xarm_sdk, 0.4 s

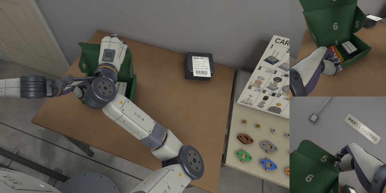R 586 -35 1051, 75 16 -65, 63 13 76, 0, tips 17 40 124, 26 53 126, 9 53 125, -10 43 56, -22 42 51. L 455 38 861, -4 -54 -84, -100 -5 8, 0, tips 17 -38 124, 23 -50 125, 5 -49 123, -10 -43 55, -23 -41 50. Camera 189 -283 1513, 47 16 -87, 34 -94 1
right.set_servo_cartesian([585.9, -35.0, 1051.1, 130.4, 0.1, 101.9])
right.set_gripper_position(0)
right.move_thumb(17.0, 39.8, 124.1)
right.move_index(26.5, 52.7, 125.6)
right.move_middle(9.0, 52.7, 125.3)
right.move_ring(-10.3, 42.6, 55.9)
right.move_little(-22.0, 41.8, 50.8)
left.set_servo_cartesian([455.5, 37.5, 860.6, 174.6, -32.2, -84.0])
left.set_gripper_position(0)
left.move_thumb(17.0, -37.7, 124.3)
left.move_index(22.9, -50.2, 125.1)
left.move_middle(5.2, -48.6, 123.2)
left.move_ring(-10.2, -43.3, 54.8)
left.move_little(-23.0, -41.1, 50.2)

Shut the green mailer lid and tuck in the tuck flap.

right.set_servo_cartesian([564.6, -40.4, 1026.4, 112.2, -0.1, 102.0])
right.move_thumb(19.3, 70.6, 108.6)
right.move_index(19.3, 36.1, 118.0)
right.move_middle(4.9, 38.3, 117.0)
right.move_ring(-10.5, 42.7, 55.8)
right.move_little(-21.6, 41.8, 50.7)
left.set_servo_cartesian([453.3, 35.0, 848.4, 172.9, -33.0, -83.3])
left.move_thumb(18.6, -69.7, 109.2)
left.move_index(19.4, -35.5, 118.0)
left.move_middle(4.4, -36.6, 116.3)
left.move_ring(-10.1, -43.7, 55.2)
left.move_little(-22.2, -41.2, 51.0)
